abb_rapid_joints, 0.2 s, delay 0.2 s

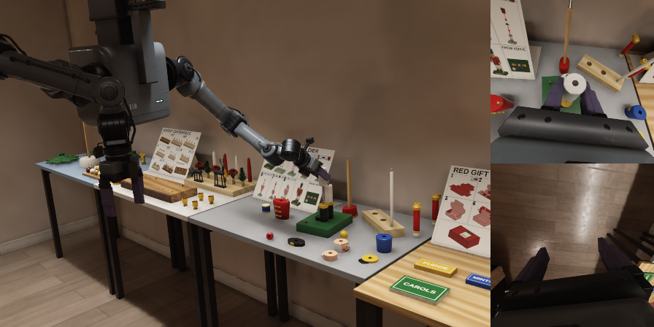R joints -27 110 14 125 -68 6 134, 349 -417 1160, 0 0 -100, 0 100 0, 94. L joints 17 44 -44 90 40 -83 -115, 524 491 1006, 33 69 -64, 91 -42 0, 34. Torso joints 611. Base. Camera 1230 -1268 1532, -50 83 -23, 86 50 -7
T_ROB_R: MoveAbsJ [-27.5,110.3,14.2,125.4,-67.7,6.3,133.9], vmax, fine, tool0;
T_ROB_R: g_MoveTo 94.0;
T_ROB_L: MoveAbsJ [17.4,44.4,-44.0,89.5,40.1,-82.8,-115.4], vmax, fine, tool0;
T_ROB_L: g_MoveTo 33.7;
Set_torso [610.6];
Set_base [0.0,0.0,0.0];

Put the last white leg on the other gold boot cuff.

T_ROB_L: MoveAbsJ [16.6,41.4,-43.8,84.2,38.8,-78.3,-113.5], vmax, fine, tool0;
T_ROB_L: g_MoveTo 0.0;
Set_base [0.0,-0.1,0.0];
